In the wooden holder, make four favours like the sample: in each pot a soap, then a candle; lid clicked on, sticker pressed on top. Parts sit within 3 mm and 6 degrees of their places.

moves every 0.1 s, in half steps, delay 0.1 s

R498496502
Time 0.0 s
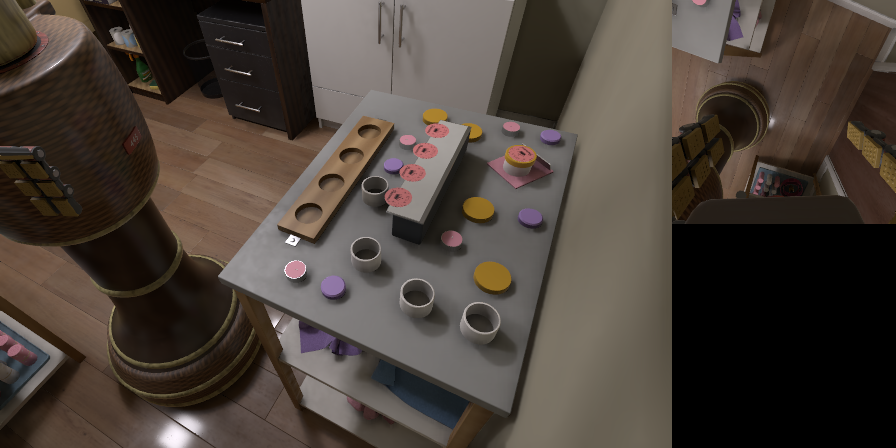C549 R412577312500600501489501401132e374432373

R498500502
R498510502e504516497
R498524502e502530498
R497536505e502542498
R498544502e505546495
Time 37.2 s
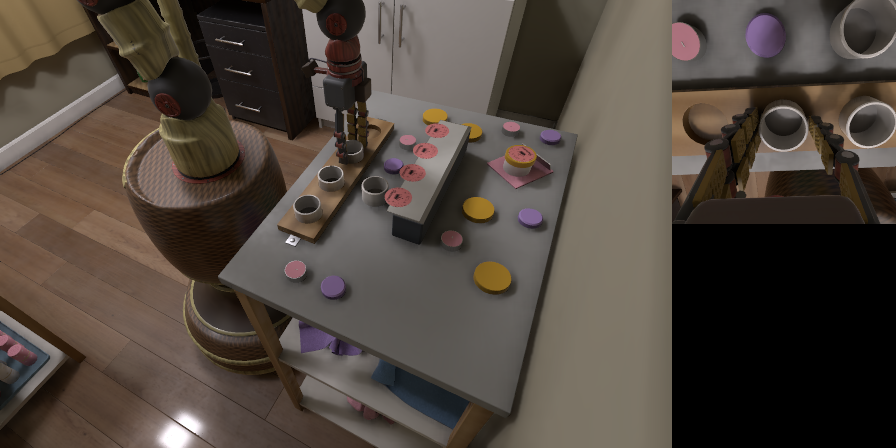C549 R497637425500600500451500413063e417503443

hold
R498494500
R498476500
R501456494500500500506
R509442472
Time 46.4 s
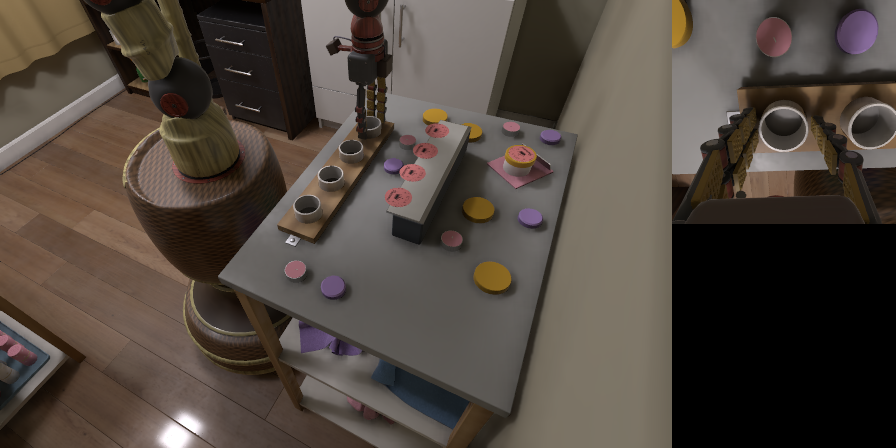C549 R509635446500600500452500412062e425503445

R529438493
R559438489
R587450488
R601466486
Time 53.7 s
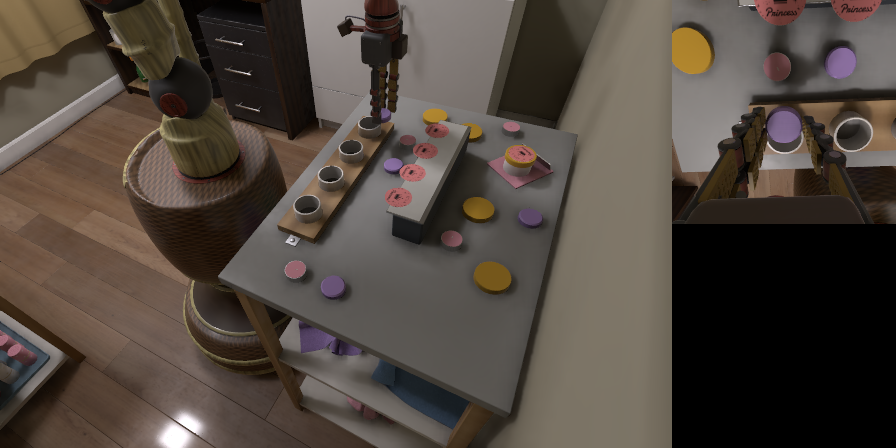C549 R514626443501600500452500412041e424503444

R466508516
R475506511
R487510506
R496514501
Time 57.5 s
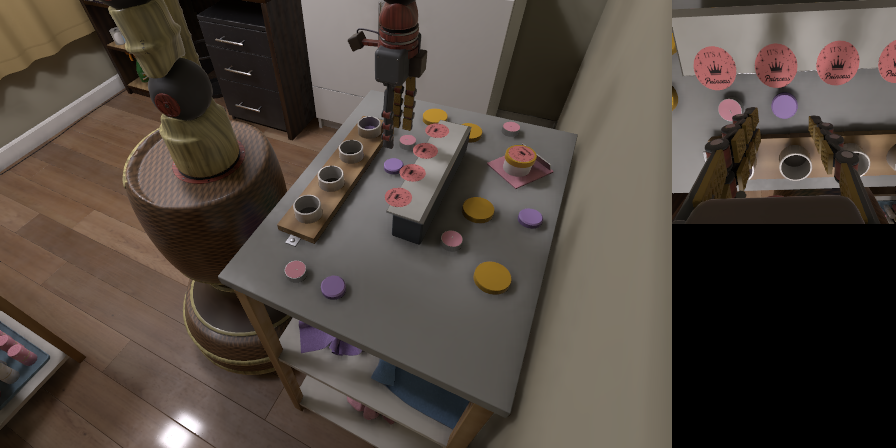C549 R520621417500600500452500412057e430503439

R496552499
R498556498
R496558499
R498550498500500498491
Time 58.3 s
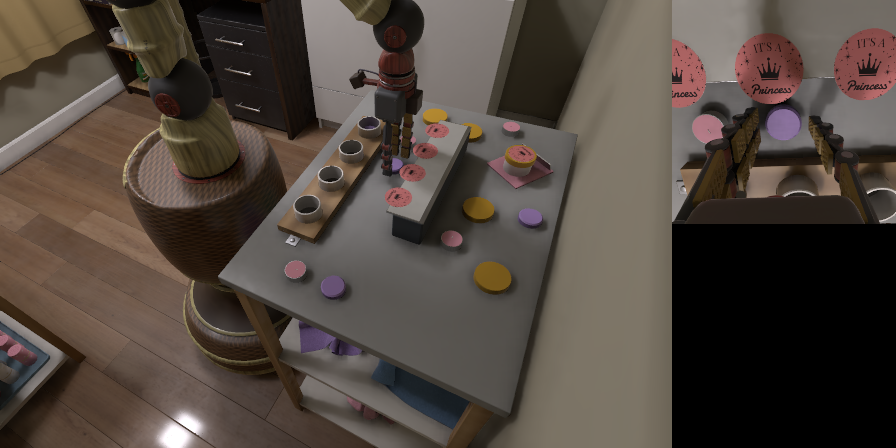C549 R520641417500600500452500412053e440508437

hold
R500496498500500500489
hold
hold
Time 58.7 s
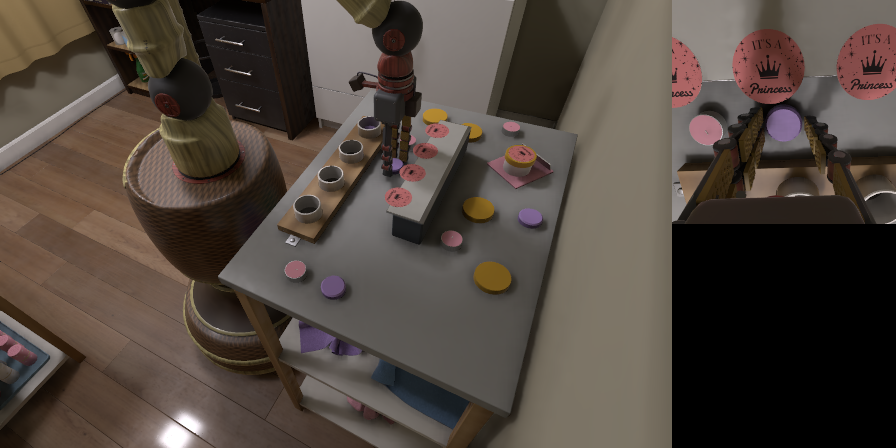C549 R520641417500600500452500412042e440508437

hold
hold
R498496500500500500495
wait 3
R498480498
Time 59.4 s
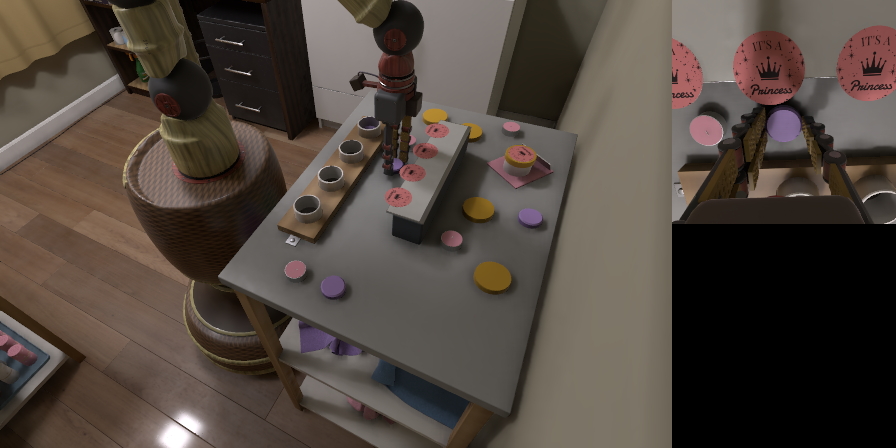C549 R520641417500600500452500412041e440508437

R498458498
R498432498
R494418501
R482416503
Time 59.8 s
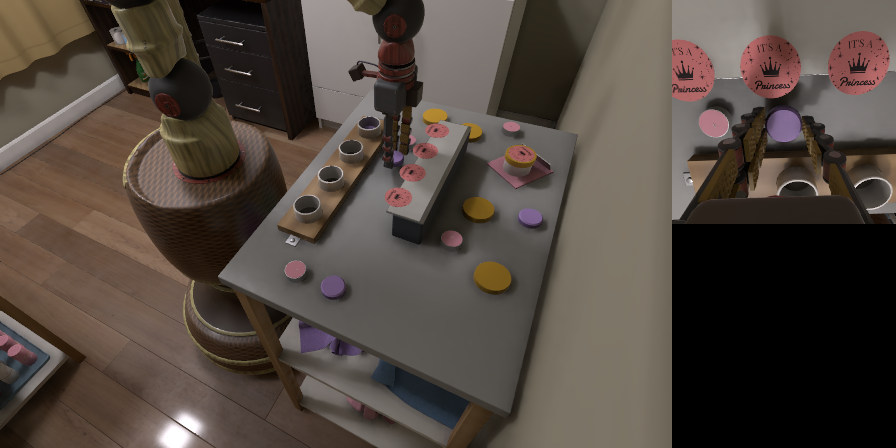C549 R520631417501600500452500412041e433504438

R465432508
R449470511
R442508515
R453522511
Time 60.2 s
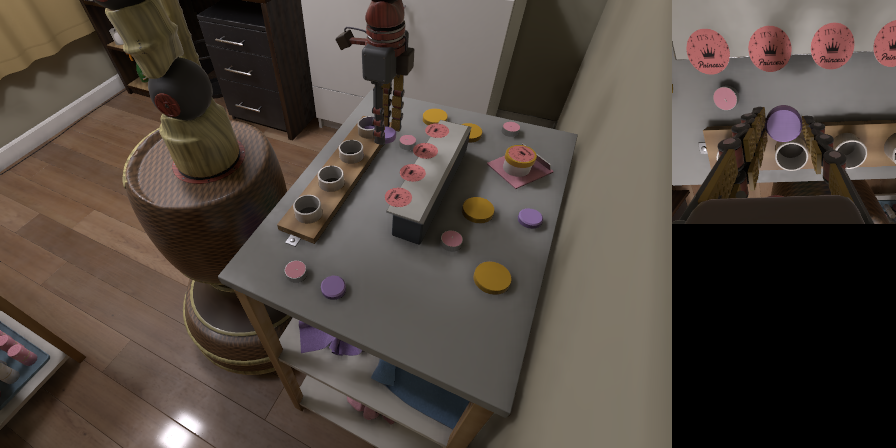C549 R512621419501600500452500412041e422502441

R469516508
R484508503
hold
hold
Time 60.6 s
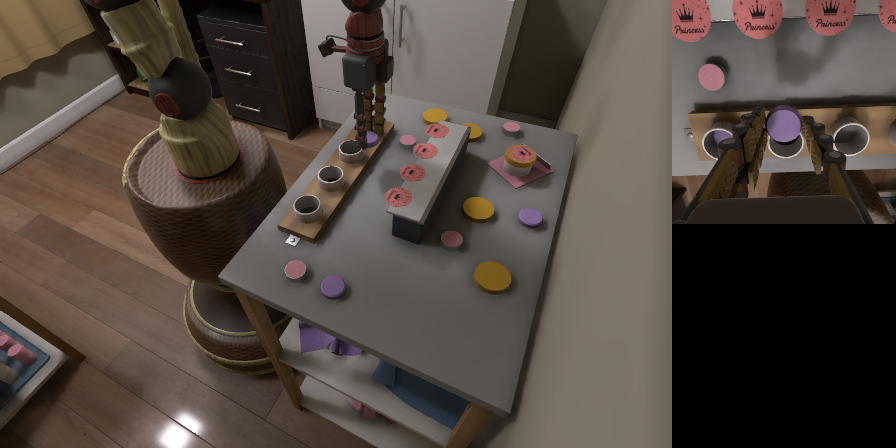C549 R506625420500600500452500412041e420502442

hold
hold
R487500504
R474504513
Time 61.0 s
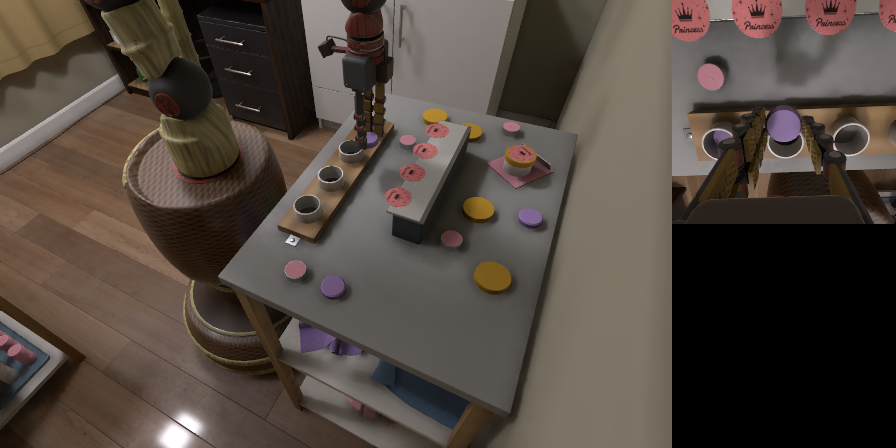C549 R505625421500600500452500412041e419502442

R465508519
R461510519
R466510516
R475508511
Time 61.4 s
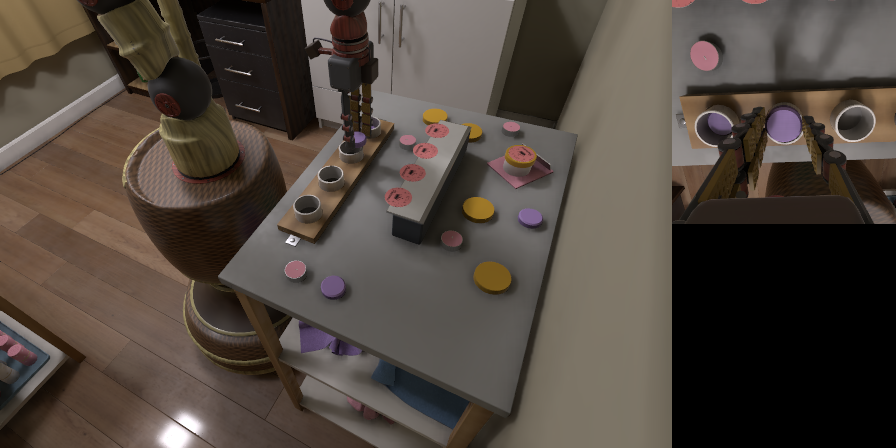C549 R499627424500600499452500412041e414502443

R487510504
R494514501
R498516498
R498514498
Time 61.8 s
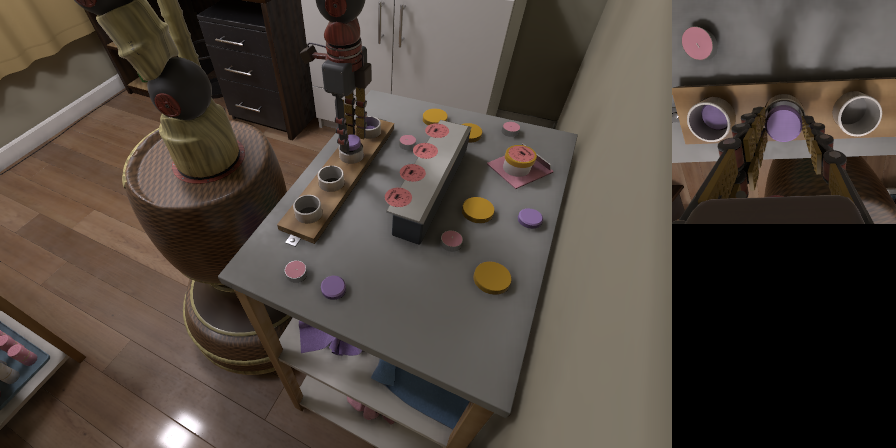C549 R497631425500600500452500412041e414502443

hold
hold
hold
R498498500500500500510
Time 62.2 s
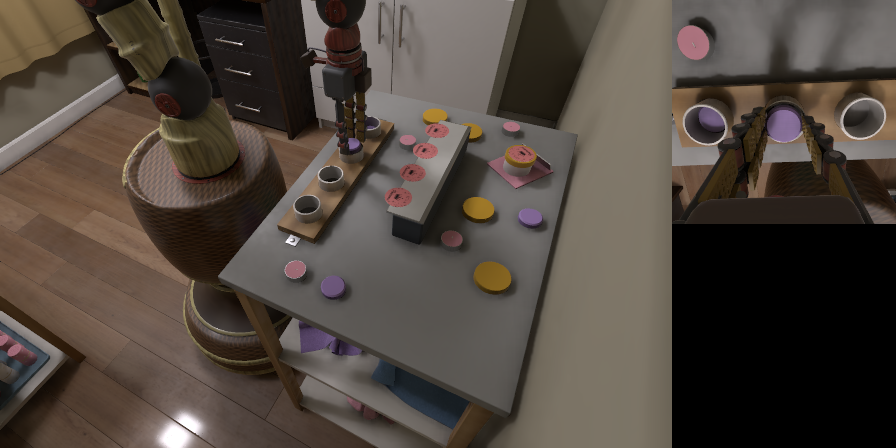C549 R497632425500600500452500412041e414502443

hold
hold
hold
hold
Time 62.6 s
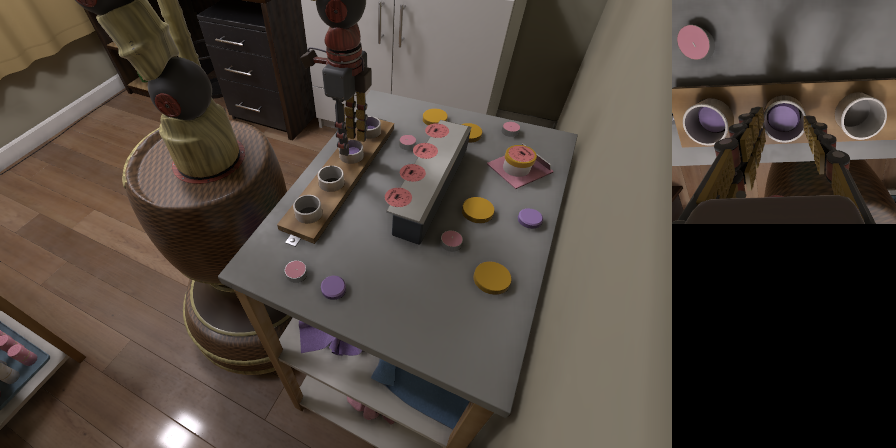C549 R497632425500600500452500412051e414502443

hold
R503486495500500500506
R510466490
R531454478
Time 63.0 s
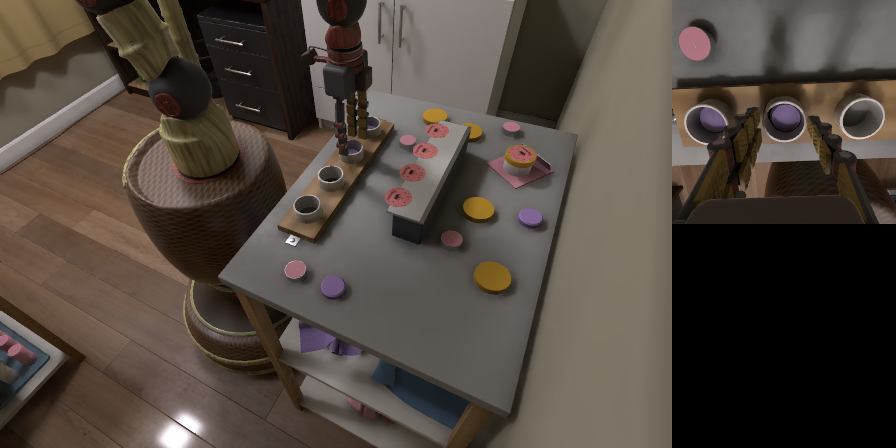C549 R498629425500600500452500412057e414502443

R558454461
R582466447
R593476441
R593486441
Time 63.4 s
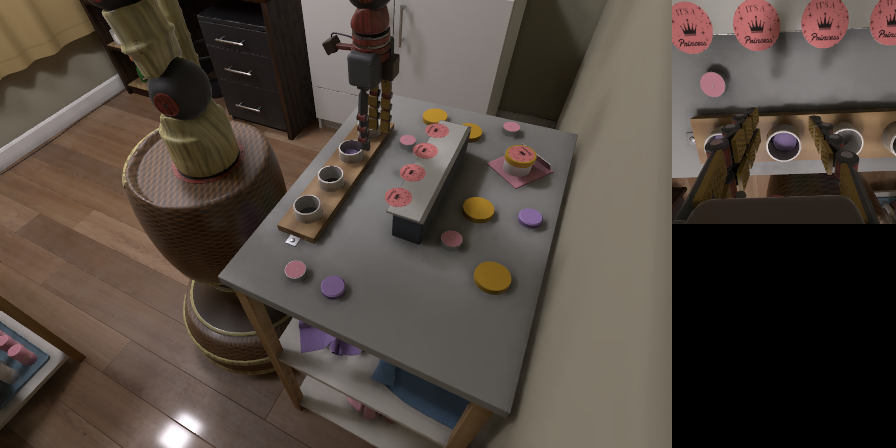C549 R514622415499600500452500412057e426502439

R591490441
R591494441
R593498441
R593500441
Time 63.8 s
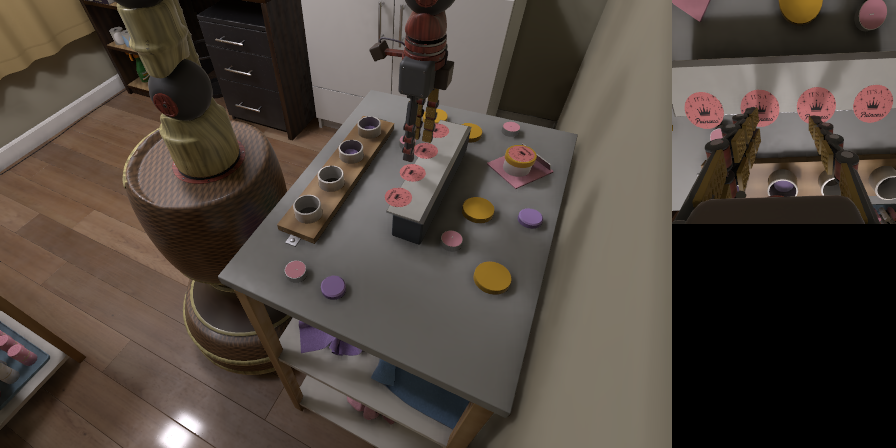C549 R534621403499600500452500412057e445507432

R593498439
R593498441
R593502441
R591514443
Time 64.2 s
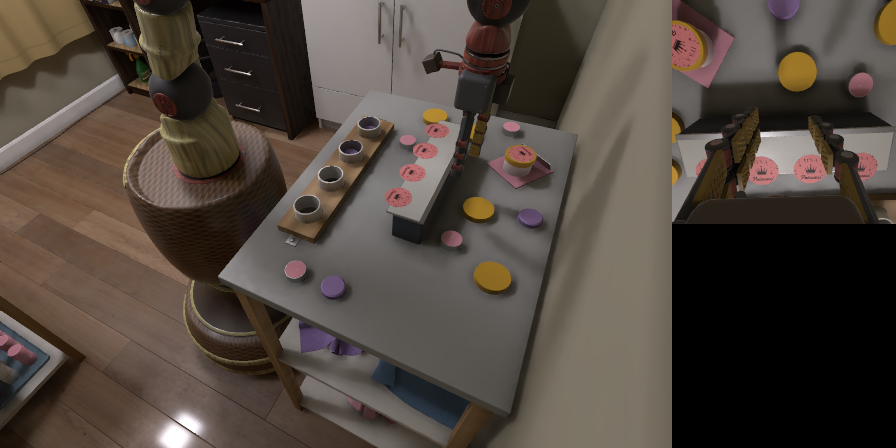C549 R554621390499600500452500412057e462516424

R589526443
R584532448
R579532451
R564526460
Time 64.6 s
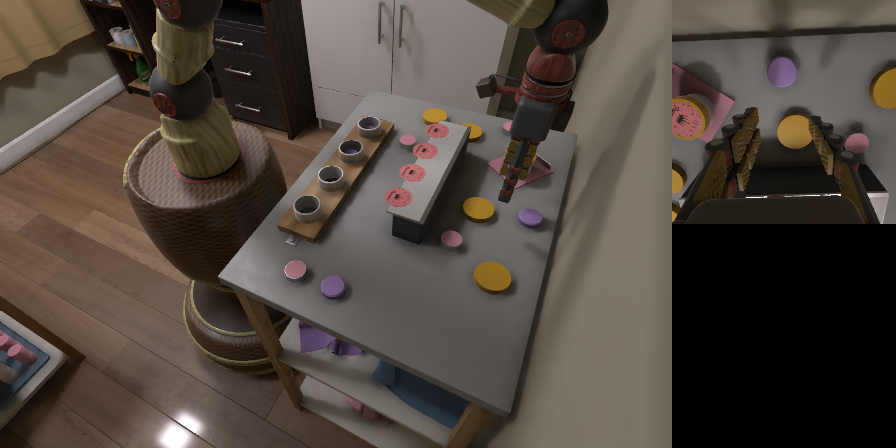C549 R572628378499600500452500412057e479529416

R544518472
R524506486
R508498497
R500496502
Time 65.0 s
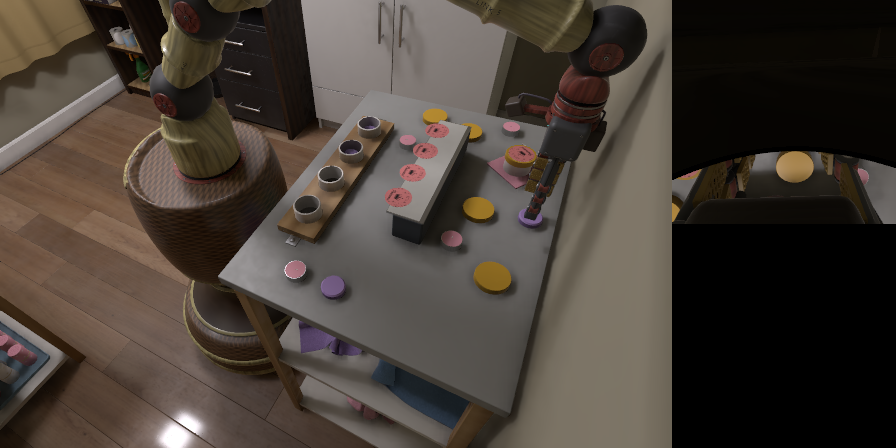C549 R579630374500600500452500412057e485535413

hold
hold
hold
hold
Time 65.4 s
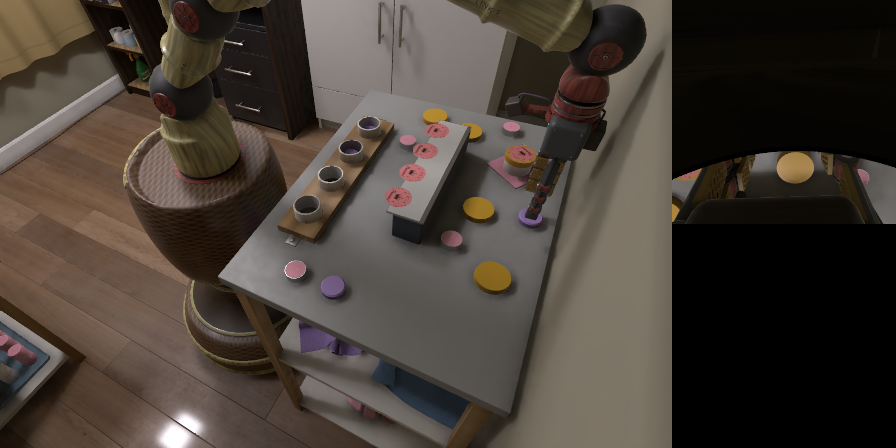C549 R579631374500600500452500412057e485535413

hold
R498496502
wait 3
R500520502
R504542501500500500491
R504550501
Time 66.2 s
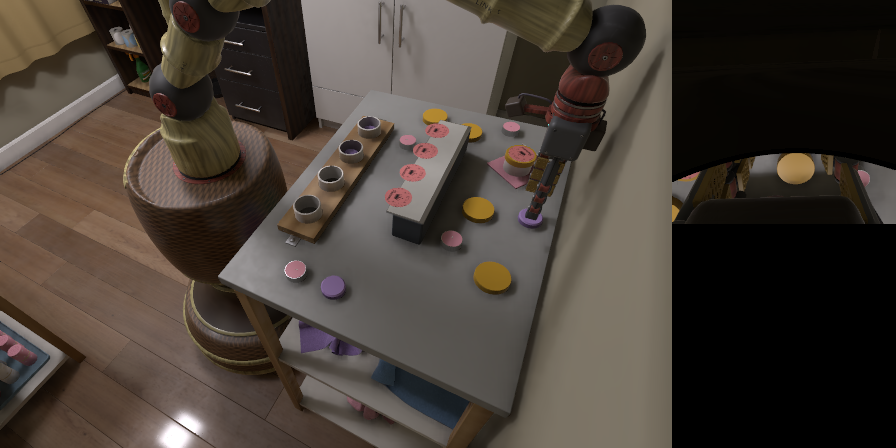C549 R579633374500600500452500412057e486537413

R502536500
R498516500
R496502501
hold
